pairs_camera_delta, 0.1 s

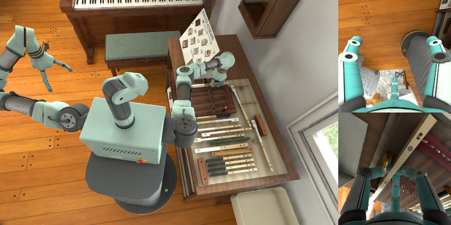R 306 -191 1282, -10 46 88, 15 88 -44, 6, tips 0 -16 145, 5 7 142, -5 7 142. L -580 -183 953, -5 47 88, 84 -46 29, 142, tips 0 82 147, 71 -41 147, -71 -41 147. Base. Camera 1082, 5 -47 -88

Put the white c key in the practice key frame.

R: position x=-1 y=+0 z=+0 grip=-6 thumb thumb_x=+0 thumb_y=+13 thumb_z=-6 index index_x=-11 index_y=-9 index_z=-8 middle middle_x=+11 middle_y=-9 middle_z=-8 | base forward=+0 left=+0 turn_left=+0.0
